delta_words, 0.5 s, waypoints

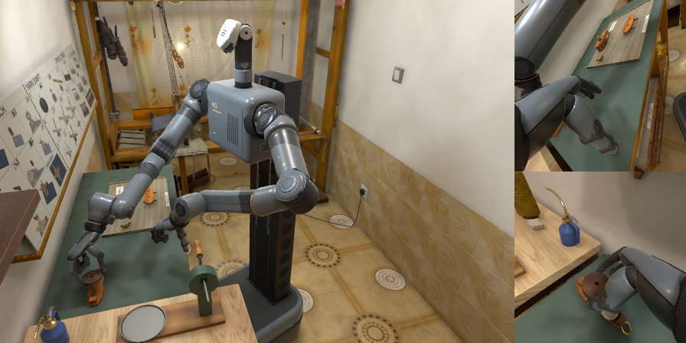R -502 801 802, 30 90 -31, -78 4 -62, 33, tips 18 12 124, 26 79 125, 6 45 64, -14 43 56. L -280 785 943, 0 100 -1, 89 0 -45, 96, tips 16 13 121, 29 -106 123, 6 -107 124, -13 -40 67. Base. Camera 872, 1 47 88, 100 -2 0

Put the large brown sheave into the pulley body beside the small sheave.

R right 1 down 15 near 3 tipaway 0 close 15t503520497i498482497m500500500r500499500 L left 1t500500500i500500500m500500500r500500500 B500500500
